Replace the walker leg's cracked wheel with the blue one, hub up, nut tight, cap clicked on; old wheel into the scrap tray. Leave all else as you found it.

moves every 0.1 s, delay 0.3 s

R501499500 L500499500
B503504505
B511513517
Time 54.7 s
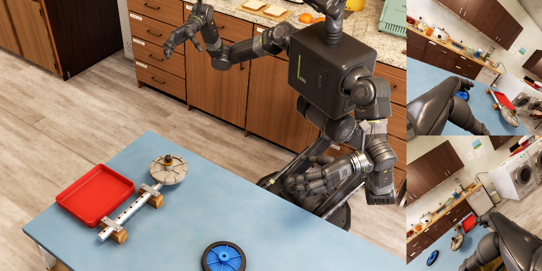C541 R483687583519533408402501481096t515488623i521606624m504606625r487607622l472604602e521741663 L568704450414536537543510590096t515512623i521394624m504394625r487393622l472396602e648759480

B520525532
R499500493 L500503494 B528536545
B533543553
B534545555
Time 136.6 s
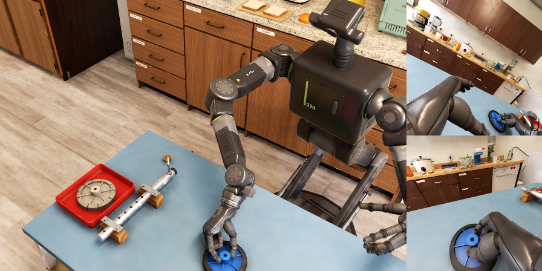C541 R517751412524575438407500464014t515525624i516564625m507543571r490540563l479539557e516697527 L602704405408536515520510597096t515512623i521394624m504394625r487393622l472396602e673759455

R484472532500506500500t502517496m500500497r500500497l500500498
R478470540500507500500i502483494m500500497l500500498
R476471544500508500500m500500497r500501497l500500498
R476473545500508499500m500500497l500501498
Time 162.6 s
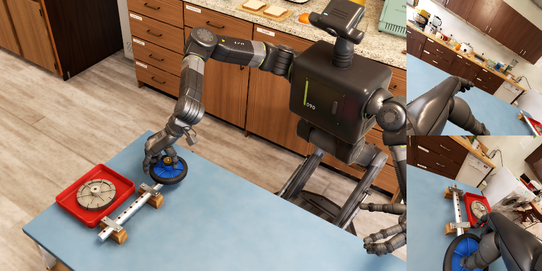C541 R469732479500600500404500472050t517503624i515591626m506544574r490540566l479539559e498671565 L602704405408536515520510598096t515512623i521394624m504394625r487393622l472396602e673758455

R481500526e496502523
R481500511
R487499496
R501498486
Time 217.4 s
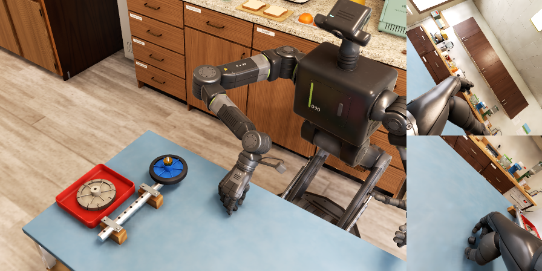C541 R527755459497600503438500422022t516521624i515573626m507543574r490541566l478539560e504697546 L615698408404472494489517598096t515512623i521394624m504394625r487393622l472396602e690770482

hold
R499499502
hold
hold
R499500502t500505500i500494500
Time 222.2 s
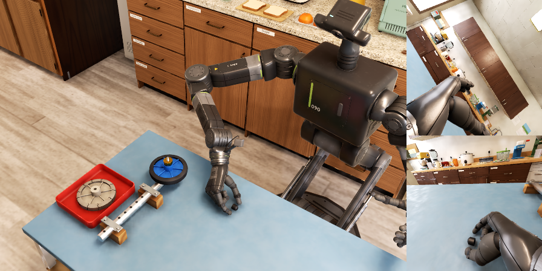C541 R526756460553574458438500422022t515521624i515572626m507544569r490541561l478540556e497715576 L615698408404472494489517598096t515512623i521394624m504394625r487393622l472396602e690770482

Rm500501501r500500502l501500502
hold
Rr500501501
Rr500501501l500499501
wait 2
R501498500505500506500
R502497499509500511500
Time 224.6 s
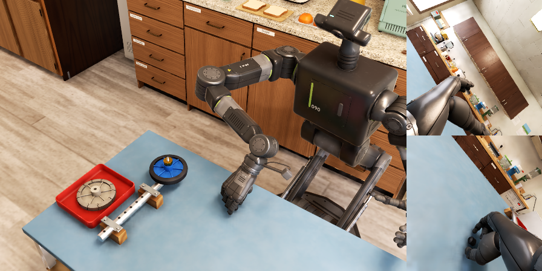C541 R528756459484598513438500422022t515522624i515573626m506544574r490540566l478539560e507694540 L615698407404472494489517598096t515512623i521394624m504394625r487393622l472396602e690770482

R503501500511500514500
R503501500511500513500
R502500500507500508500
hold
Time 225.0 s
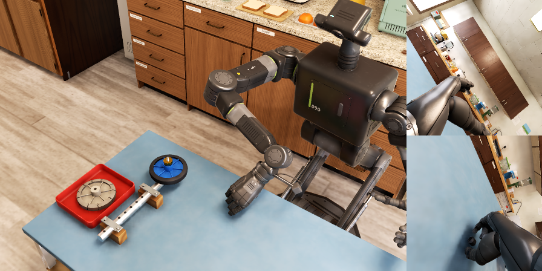C541 R528756459465589528438500422022t515522624i515573626m506544574r490540566l478539560e515691529 L615698407404472494489517598096t515512623i521394624m504394625r487393622l472396602e690770482

R499499502500500501500
hold
hold
hold
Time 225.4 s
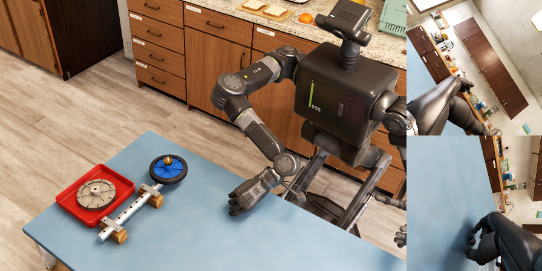C541 R528756459456583535438501422022t515522624i515573626m506544574r490540566l478539560e521690523 L615698407404472494489517598096t515512623i521394624m504394625r487393622l472396602e690770482

Rt500503500i500496500
R500500501t500505500i500493500
hold
Rt500504500i501493500
Rt500504500i501493500
Rt500504500i501493500
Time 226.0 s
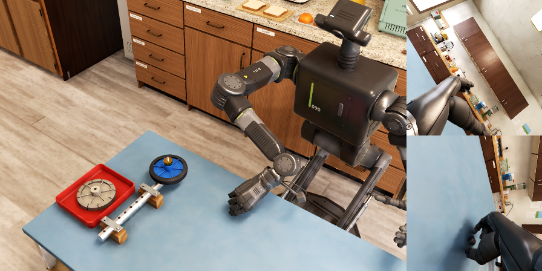C541 R528756459456583535438500422018t515524624i515570626m506544574r490540566l478539560e521690523 L615698407404472494489517598096t515512623i521394624m504394625r487393622l472396602e690770482

Rt500504500i501493499
Rt500504500i501493499
Rt500501500i500497499
Rt500505498i500493498m500500499r500500499l501500499
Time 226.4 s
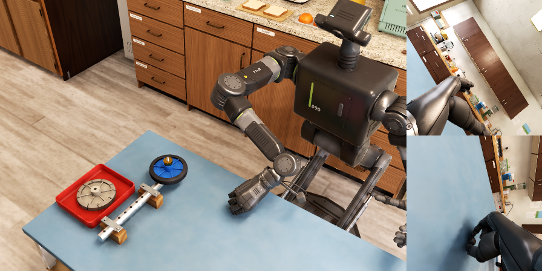C541 R528756459456583535438500422009t515529624i516562626m506544574r490540566l478539560e521690523 L615698407404472494489517598096t515512623i521394624m504394625r487393622l472396602e690770482

Rt500510497i501490496m500500497r500500497l501500497
Rt501510497
R499498501t501505499i501495499m500500497r500500497
R499492501i501496499m500500497r500500497l500500497
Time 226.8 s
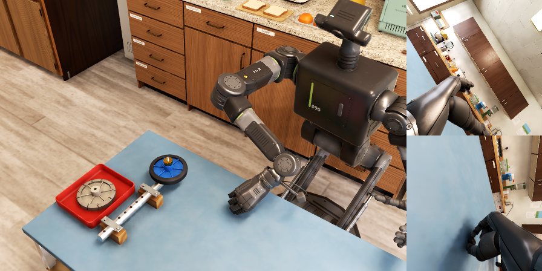C541 R528756459456583535438500422007t515529625i516559626m506544574r490540566l479539560e521690523 L615698407404472494489517598096t515512623i521394624m504394625r487393622l472396602e690770482

R499485502499501499500m500500497
R496481504495502497500m500500497r500501498l500501498
R492481506492502494500
R486480509489503491500
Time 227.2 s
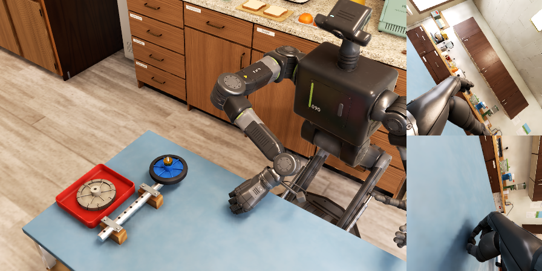C541 R528755459456583535438500422007t515530624i516559626m506544570r490540562l479539556e521690523 L615698407404472494489517598096t515512623i521394624m504394625r487393622l472396602e690770482

R480478512486504490500
R477478514485505489500
R476480514485505489500
R476481514485505489500
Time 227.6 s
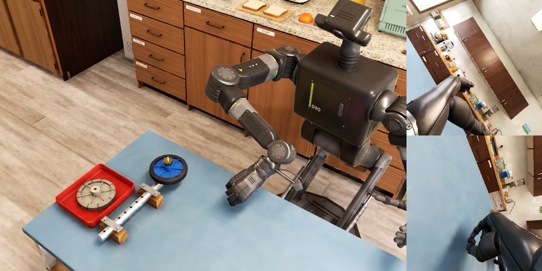C541 R525748461464589528435497424007t515530624i516559626m506544568r490541560l479540554e515686530 L615698407404472494489517598096t515512623i521394624m504394625r487393622l472396602e690770482

R476482515485505489500
R475483516485505489500
R475484516485505489500
R475485515485504489500
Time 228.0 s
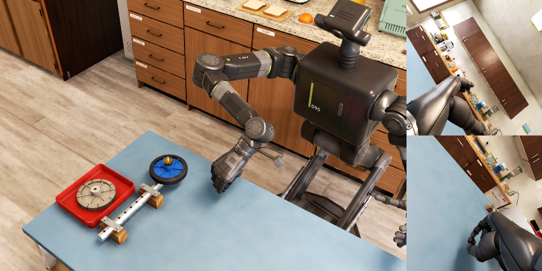C541 R516740466480598509429492430007t515530624i516559626m506544568r490541560l479540554e504685548 L615698408404472494489517598096t515512623i521394624m504394625r487393622l472396602e690770482

R474485515485504488500
R474486516485505488500
R475487516485505489500
R474487516485505489500
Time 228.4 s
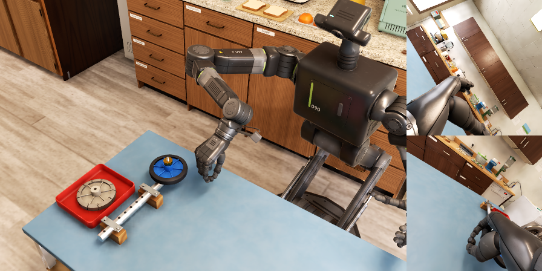C541 R506733471497599487423489437007t515530624i516559626m506544568r490541560l479540554e497688567 L615698408404472494489517598096t515512623i521394624m504394625r487393622l472396602e690770482

R473487516485505489500
R473488516485505489500
R474489516485505489500
R474490515485504489500
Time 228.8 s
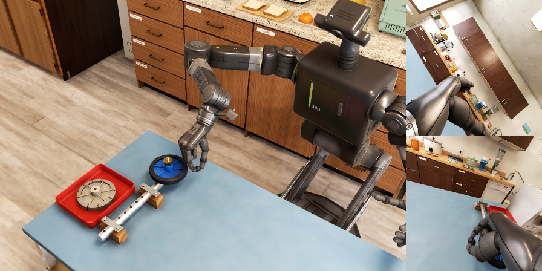C541 R495727476512593466417490445007t515530624i516559626m506544568r490541560l479540554e495692584 L615698408404472494489517598096t515512623i521394624m504394625r487393622l472396602e690770482

R474492515485504489500
R473493516484505489500
R474495516485505489500
R477500514487504491500
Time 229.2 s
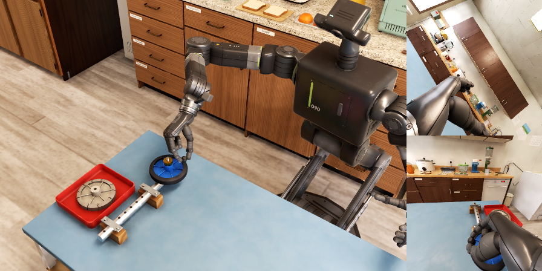C541 R485722482523581446412493453007t515530624i516559626m506544568r490541560l479540554e496697599 L615697408404472494489517598096t515512623i521394624m504394625r487393622l472396602e690770482

R483505510490503493500
R490509505493502495500
R497509502
R500506500499501499500
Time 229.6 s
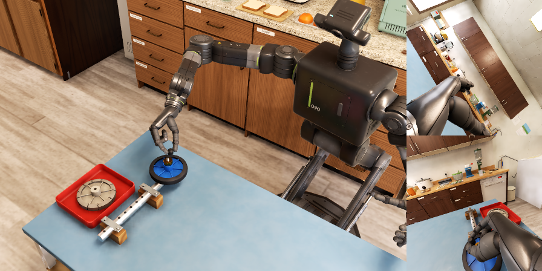C541 R474720488530563428409498460007t515530624i516559626m506544568r490541560l479540554e499700609 L615697408404472494489517598096t515512623i521394624m504394625r487393622l472396602e690770482

hold
hold
hold
R501500500
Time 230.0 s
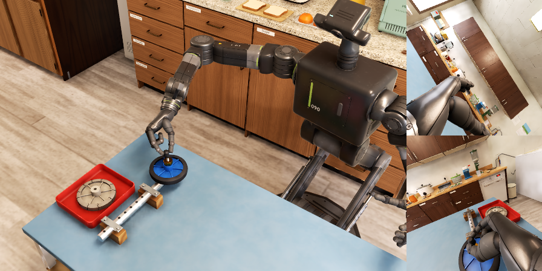C541 R471723489531557424408500462007t515530624i516559626m506544568r490541560l479540554e500702611 L615697408404472494489517598096t515512623i521394624m504394625r487393622l472396602e690770482

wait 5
R500499499
hold
hold
hold
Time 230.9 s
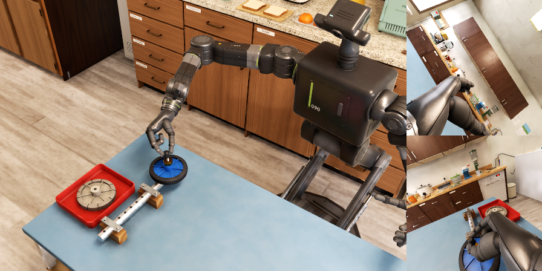C541 R471724489531557424408500462007t515530624i516559626m506544568r490541560l479540554e500702611 L615697408404472494489517598096t515512623i521394624m504394625r487393622l472396602e690770482

R502501499
R504502499
R503503499
R501502500
hold
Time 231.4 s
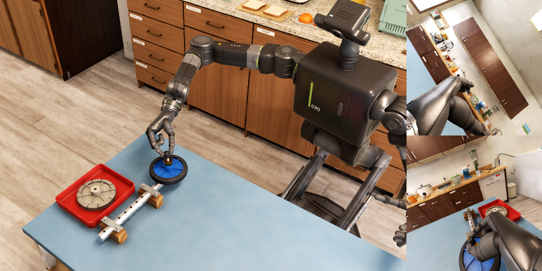C541 R472724488531557424408500462007t515530624i516559626m506544568r490541560l479540554e500702610 L615697408404472494489517598096t515512623i521394624m504394625r487393622l472396602e690770482

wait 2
R500500501
R500501501
R501503500
R501504500
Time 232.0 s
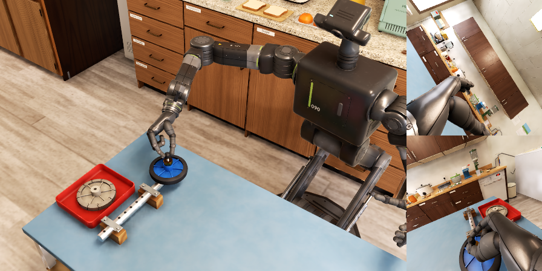C541 R472725488531557424408500462007t515530624i516559626m506544568r490541560l479540554e500703610 L615697408404472494489517598096t515512623i521394624m504394625r487393622l472396602e690770482

R501504500
R500504500
hold
hold
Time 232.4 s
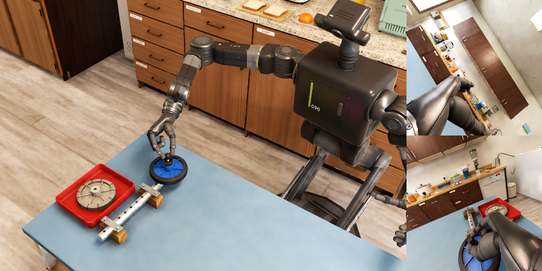C541 R472726489531557424408500462007t515530624i516559626m506544568r490541560l479540554e500703611 L615697408404472494489517598096t515512623i521394624m504394625r487393622l472396602e690770482

hold
R500500500t501503499i500498499
Rt500501500i500499500
Rt500499500i500501500
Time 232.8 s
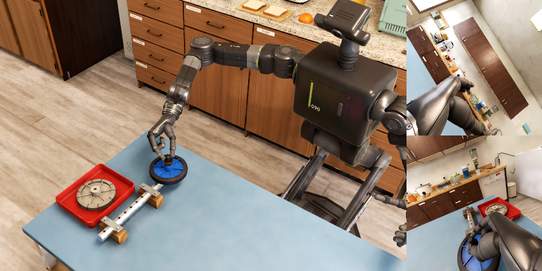C541 R472728489531557424408500462007t515530624i516559626m506544568r490541560l479540554e500704611 L615697408404472494489517598096t515512623i521394624m504394625r487393622l472396602e690770482

R501500500t500498500i500502500
Rt500497500i500502500
Rt500497500i500503500
Rt500492500i500511500m500500502r500500502l500500502
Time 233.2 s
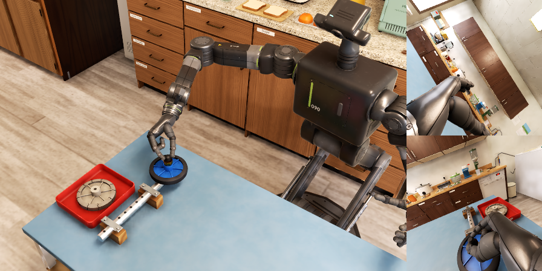C541 R472728489531557424408500462008t516529624i516560626m506544568r490541560l479540554e500704611 L615697408404472494489517598096t515512623i521394624m504394625r487393622l472396602e690770482

R500499500i499511500m500499504r500499503l500500503
Rt500496500m500499505e500496501
Rr500500502
Rm500500502r500500502l500500502
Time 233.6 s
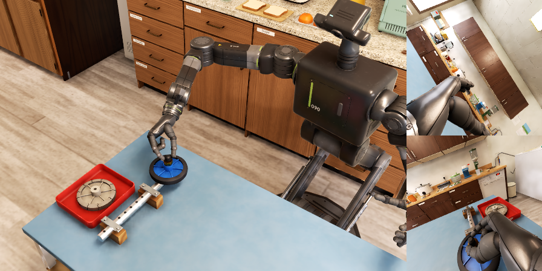C541 R472728489531557424408500462014t515525624i516564626m506544568r490541561l479540555e500704611 L615697408404472494489517598096t515512623i521394624m504394625r487393622l472396602e690770482

R500499500m500501502
R500496500503500502500r500500502
R501492499507500503500m500500501
R502489498512500504500l501499501
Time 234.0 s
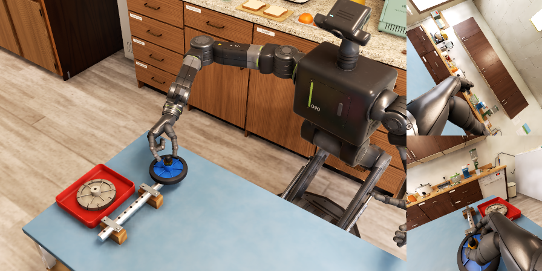C541 R472728489531557424407500462022t515521624i515572626m506543573r490540564l478540558e500703611 L615697408404472494489517598096t515512623i521394624m504394625r487393622l472396602e690770482

R502487498514500506500
R501487499514500506500
R502489499513500505500
R505492500509500503500
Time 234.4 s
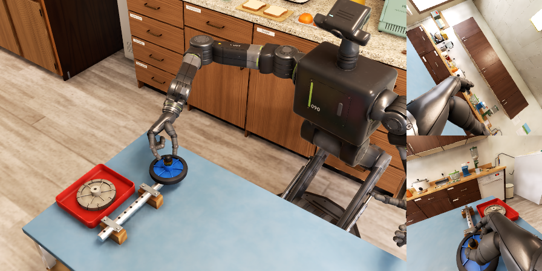C541 R472726489529565430407500462022t515521624i515572626m506543574r490540566l478540559e499701608 L615697408404472494489517598096t515512623i521394624m504394625r487393622l472396602e690770482

R509495502504500502500
R515499504
R518503505501500500500
R512507504
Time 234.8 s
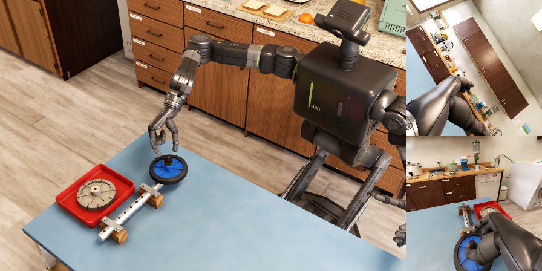C541 R473722489524578442407500462022t515521624i515572626m506543574r490540566l479539560e498697603 L615697408404472494489517598096t515512623i521394624m504394625r487393622l472396602e690770482

R505509502
R501510500
R500512500
R500511500
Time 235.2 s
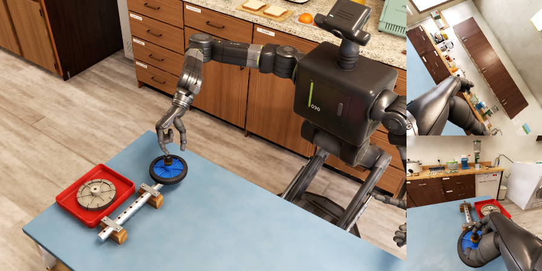C541 R479723490523579443407500462022t515521624i515572626m506543574r490540566l479539560e498697605 L615697408404472494489517598096t515512623i521394624m504394625r487393622l472396602e690770482

Ri498500500
hold
hold
R501500500t500494500i497507500
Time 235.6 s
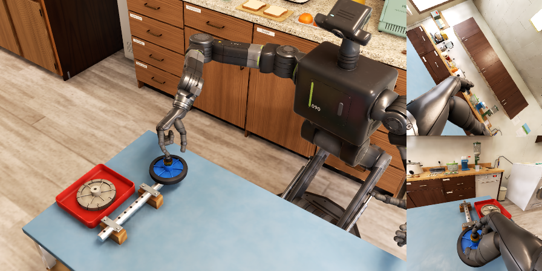C541 R479725491522579442407498462022t515521624i517572626m506543574r490540566l479539560e498698606 L615697408404472494489517598096t515512623i521394624m504394625r487393622l472396602e690770482

R501490500t500489500i497514499
R501477503t500486500i497519499
R502466508i500512499
R506464519i501503500
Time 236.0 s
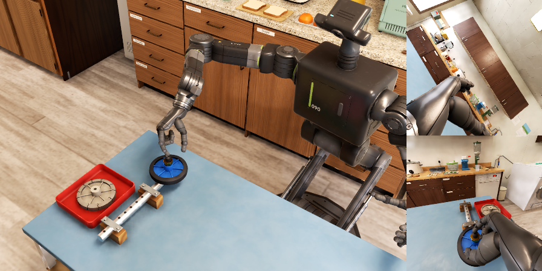C541 R479724491523579443407499462026t515518624i515575626m506543574r490540566l479539560e498698606 L615698408404472494489517598096t515512623i521394624m504394625r487393622l472396602e690770482

R510466528i502498501
R510469532e510491525
R509473529e510492523
R507480522i500499500
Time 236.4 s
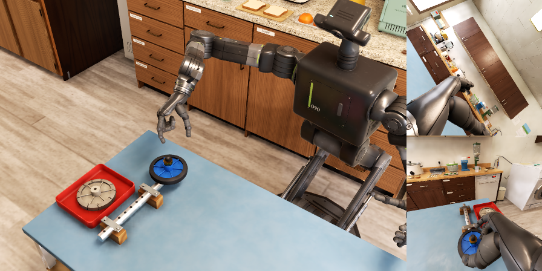C541 R481711496523579443407500462045t515507624i514589625m506543574r490540566l479539560e499694608 L615697408404472494489517598096t515512623i521394624m504394625r487393622l472396602e690770482

R505486514500499500500
R502493507
hold
hold
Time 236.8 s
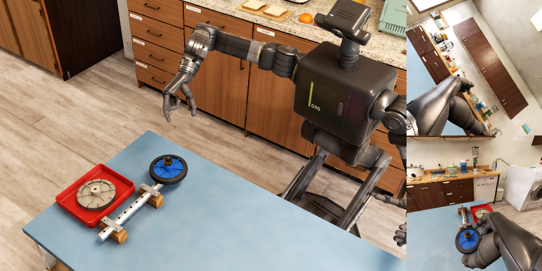C541 R484701507523579443407500462044t515506624i515587626m506543574r490540566l479539560e503692617 L615697408404472494489517598096t515512623i521394624m504394625r487393622l472396602e690769482

hold
hold
hold
hold
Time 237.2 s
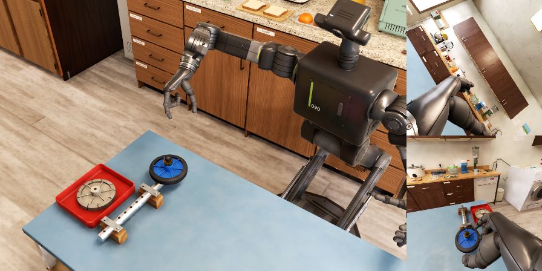C541 R484700509523579443408500462044t515506624i515587626m506543574r490540566l479539560e504691619 L615697408404472494489517598096t515512623i521394624m504394625r487393622l472396602e690769482

hold
hold
hold
hold
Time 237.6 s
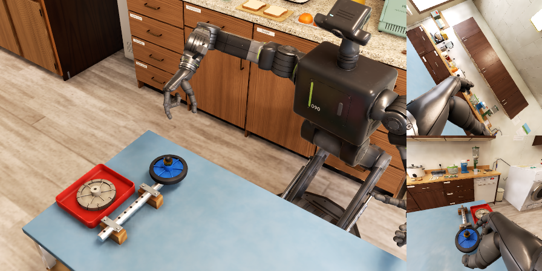C541 R484700509524579443408500462044t515506624i515587626m506543574r490540566l479539560e504691619 L615697408404472494489517598096t515512623i521394624m504394625r487393622l472396602e690769482

hold
hold
hold
hold
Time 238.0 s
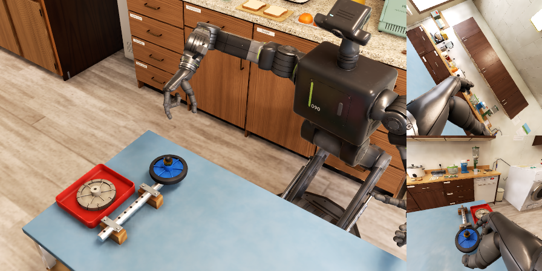C541 R484700509524579443408500462044t515506624i515587626m506543574r490540566l479539560e504691619 L615697408404472494489517598096t515512623i521394624m504394625r487393622l472396602e690769482

done
